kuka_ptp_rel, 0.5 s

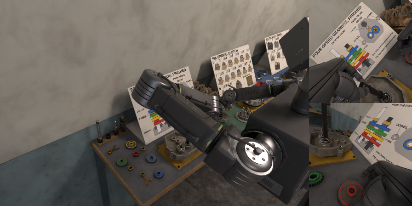R joints 51 62 -79 94 111 -37 -24, 462 -218 33, -27 33 -90, 77 64 0, 47, tips 13 -2 104, 12 80 105, 6 37 63, -8 34 55, -18 33 50. L joints 108 14 -119 125 49 -71 114, 426 -23 172, 4 -1 -100, -98 18 -4, 2, tips 14 -29 105, 14 -50 106, 5 -38 53, -8 -36 47, -19 -35 43. Torso joints 810. Base. Camera -58 611 825, 62 -54 -57, -64 -77 3

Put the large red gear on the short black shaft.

R: PTP_REL {A1 -1.86, A2 -1.16, A3 -0.17, A4 -0.79, A5 -0.57, A6 1.70, A7 -0.76}
L: PTP_REL {A1 -1.47, A2 -0.23, A3 -0.88, A4 -0.30, A5 -1.87, A6 -0.13, A7 0.74}
L: GRIP(0.0)
